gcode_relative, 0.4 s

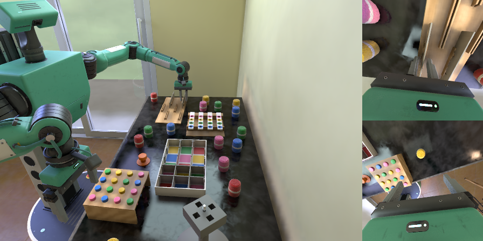R 509 -414 241, 0 0 -100, 0 -100 0, 110. L 493 590 35, 0 -1 -100, -99 -14 0, 23. Base. Camera 873 -715 684, -25 82 -51, 96 28 -4

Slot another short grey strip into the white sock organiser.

T2 G91 G1 X0.4 Y-0.3 Z-0.8 A0.0 B0.0 C0.0 S0.0
